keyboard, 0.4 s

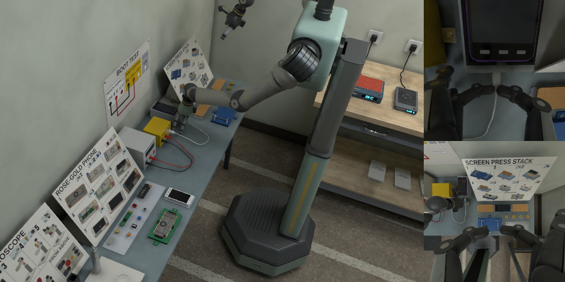R 152 1019 1877, -35 93 11, 29 0 96, 17, tips 0 -18 129, 23 103 129, 0 16 131, -23 102 129. L -21 1440 1687, -10 99 14, 42 -9 91, 1, tips 0 13 129, 23 -78 145, 0 -6 131, -23 -78 145. Base. Camera 1473, 6 68 73, 100 -9 0

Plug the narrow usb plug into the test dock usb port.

R> x1 L> a1 r2 x1
